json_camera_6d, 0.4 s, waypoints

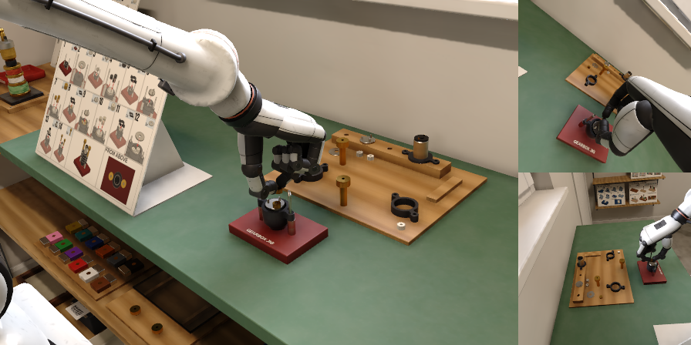R 33 31 938, 8 87 49, 72 -39 57, 0, tips 24 53 155, 26 79 157, 9 64 89, -14 61 80, -31 59 72. Base. Camera 566, -8 -87 -49
{"arm": {"position": [0.033, 0.031, 0.938], "rotation": [-0.689, -0.304, 0.658, 0.720, -0.393, 0.573], "gripper": 0.000, "thumb": [0.024, 0.053, 0.155], "index": [0.026, 0.079, 0.157], "middle": [0.009, 0.064, 0.089], "ring": [-0.014, 0.061, 0.080], "little": [-0.031, 0.059, 0.072]}, "base": [0.000, 0.000, 0.000]}

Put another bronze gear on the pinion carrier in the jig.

{"arm": {"position": [0.033, 0.034, 0.940], "rotation": [-0.690, -0.303, 0.657, 0.719, -0.394, 0.573], "gripper": 0.000, "thumb": [0.025, 0.057, 0.153], "index": [0.027, 0.076, 0.155], "middle": [0.009, 0.064, 0.091], "ring": [-0.015, 0.060, 0.081], "little": [-0.030, 0.059, 0.074]}, "base": [0.000, 0.000, 0.001]}
